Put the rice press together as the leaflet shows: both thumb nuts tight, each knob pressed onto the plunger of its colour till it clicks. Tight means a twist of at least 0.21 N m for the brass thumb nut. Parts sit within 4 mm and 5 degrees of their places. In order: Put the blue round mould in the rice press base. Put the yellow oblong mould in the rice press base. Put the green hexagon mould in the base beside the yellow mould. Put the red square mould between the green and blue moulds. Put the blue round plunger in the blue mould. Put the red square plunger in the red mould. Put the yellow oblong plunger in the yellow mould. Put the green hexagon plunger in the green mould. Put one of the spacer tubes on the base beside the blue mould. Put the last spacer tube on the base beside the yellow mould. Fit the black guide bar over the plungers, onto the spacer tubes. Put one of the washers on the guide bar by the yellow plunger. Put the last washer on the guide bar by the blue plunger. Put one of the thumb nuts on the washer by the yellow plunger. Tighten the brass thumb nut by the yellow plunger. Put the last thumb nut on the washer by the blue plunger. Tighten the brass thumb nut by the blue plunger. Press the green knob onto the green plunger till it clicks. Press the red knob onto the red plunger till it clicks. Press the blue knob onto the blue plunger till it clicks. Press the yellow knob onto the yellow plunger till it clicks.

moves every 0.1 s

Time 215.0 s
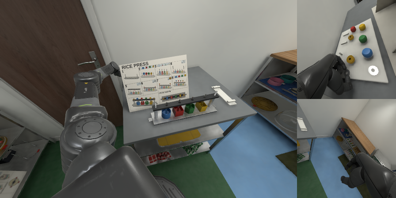C545 R641548224500600500576499565012t514528625i515566626m506543574r490541566l478539560e601532139 L447628426500600500426500433010t517472606i518437607m506456574r490460566l478460559e423561338 E550541

Lt500497501i500504501
Lt500499499i500501499r500500499
Lt501497498i501503498m500500497r500500497l501500498
hold
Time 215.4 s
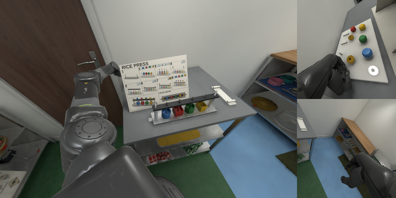C545 R641548224500600500576499565012t514528625i515566626m506543574r490541566l478539560e601532139 L447628426500600500426500433009t517471606i518438607m506456573r490460565l479460559e423561338 E550541

Lt501496499i501505499m500500497r500500497l501500497
L501497500m500500497r500500497
L501494500m500500497r500500497l500500498
L501491500t499497498m500500497r500500497l500500498
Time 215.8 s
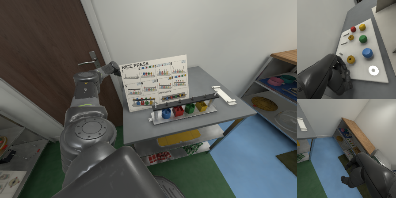C545 R641548224500600500576499565012t514528625i515566626m506543574r490541566l478539560e601532139 L447627426500600500426500433009t518471607i518438608m506456569r490460561l479460555e423561338 E550541

L500489499
L500486499m500500497r500499498l500499498
L500485499
L501490499
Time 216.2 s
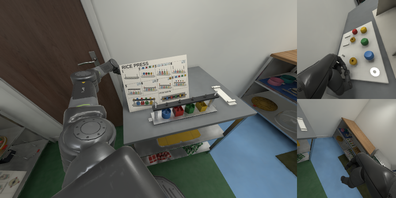C545 R641548224500600500576499565012t514528625i515566626m506543574r490541566l478539560e601532139 L447623426500600500426500433008t518470607i518438609m506456566r490459559l479459553e422559337 E550541

Lm500499499r499499499l500499499
hold
hold
L500489499
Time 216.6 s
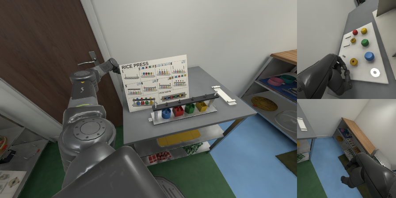C545 R641548224500600500576499565012t514528625i515566626m506543574r490541566l478539560e601532139 L447622426500600500426500433009t518470607i518438609m506455565r490458558l478458552e421559337 E550541

L500477499
L500462499
L501451499
L501443499
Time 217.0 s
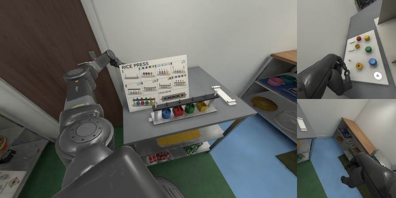C545 R641548224500600500576499565012t514528625i515566626m506543574r490541566l478539560e601532139 L447605426500600500426500433009t518470607i518438609m506455565r490458558l478458552e419556336 E550541

L501442499
L501442499
L501443500500500500500
L500442500
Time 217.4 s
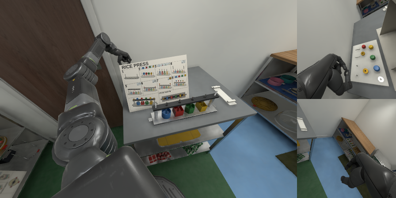C545 R641548224500600500576499565012t514528625i515566626m506543574r490541566l478539560e601532139 L447582426500600500426500433009t518470607i518438609m506455565r490458558l478458552e422552337 E550541

Re500501500 L501442499e521479510
L502442499e526471508
L502442498
L507443493
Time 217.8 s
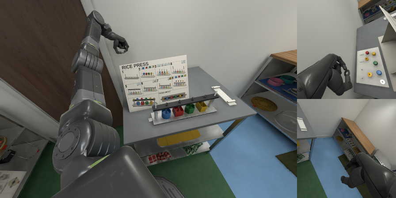C545 R641548224501600500576499565012t514528625i515566626m506543574r490541566l478539560e601532139 L447561426501600500426501433009t518470607i518438609m506455565r490458558l478458552e432541341 E550541

L512446487
L518455479
L523467473500500500500
L527479467
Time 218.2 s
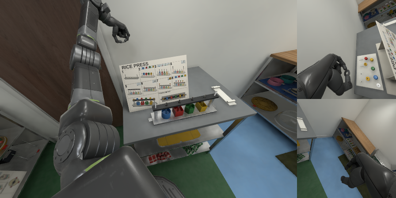C545 R641549224500600500576500565012t514528625i515566626m506543574r490541566l478539560e601532139 L454543419500600500426501433009t518470607i518438609m506455565r490458558l478458552e432536341 E550541

L533487462
L537494457
L539498456
L540499456
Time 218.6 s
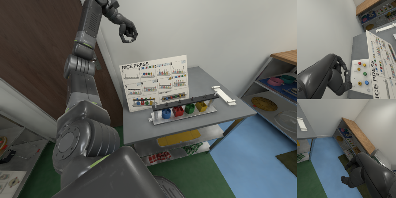C545 R641548224500600500576499565012t514528625i515566626m506543574r490541566l478539560e601532139 L470539400500600501426501432009t518470607i518438609m506455565r490458558l478458552e424544338 E550541

L542500458e492505495
L544500461e497499497
L546500464e504498502
L548500467499501499500
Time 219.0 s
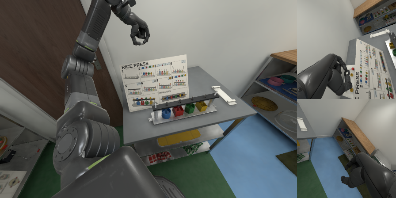C545 R641548224500600500576499565012t514528625i515566626m506543574r490541566l478539560e601532139 L488539385500600501426501432009t518470607i518438609m506455565r490458558l478458552e422544337 E550541

L550500469
L550499471
L551499471
L550499472
